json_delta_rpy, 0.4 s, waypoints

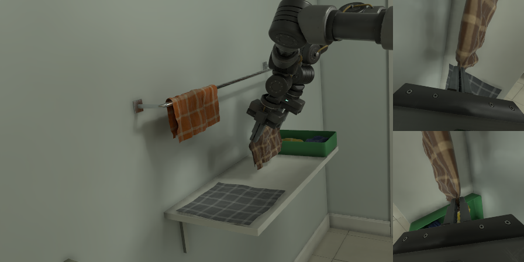R 676 -149 972, 49 0 -87, 87 1 49, 8. L 674 49 971, 49 0 -87, -87 0 -49, 2. Base. Camera 41 1253 1339, 57 -79 -23, -82 -56 -12

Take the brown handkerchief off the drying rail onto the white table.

{"right": {"position": {"x": 17.0, "y": 0.7, "z": -24.1}, "rotation": {"roll": 0.0, "pitch": -0.6, "yaw": 0.0}, "grip": 0.05}, "left": {"position": {"x": 17.2, "y": 0.6, "z": -22.5}, "rotation": {"roll": 0.1, "pitch": 0.2, "yaw": 0.0}, "grip": 0.05}, "base": {"forward": 0.4, "left": 0.0, "turn_left": 0.0}}
